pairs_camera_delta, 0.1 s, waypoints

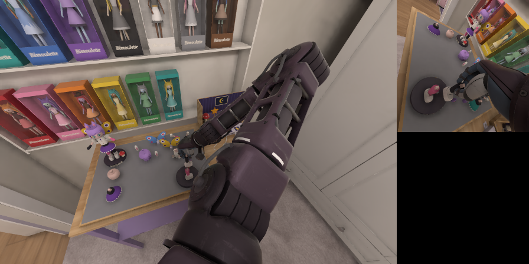R -51 106 576, 1 71 70, -92 -26 28, 11, tips 13 27 104, 20 51 105, 5 50 105, -9 36 47, -19 35 43. Base. Head -68 43. Camera 1423, -1 -71 -70

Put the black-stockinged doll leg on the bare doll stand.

position x=-7 y=+25 z=+8 rotation rx=+0.0 ry=+0.8 rz=+0.6 grip=-11 thumb thumb_x=+1 thumb_y=+12 thumb_z=-4 index index_x=-2 index_y=-5 index_z=-1 middle middle_x=+0 middle_y=-7 middle_z=-3 ring ring_x=+0 ring_y=+0 ring_z=+0 little little_x=+0 little_y=+0 little_z=+0 | base forward=+0 left=+1 turn_left=+0.0 | head pan=+0.3 tilt=+0.0
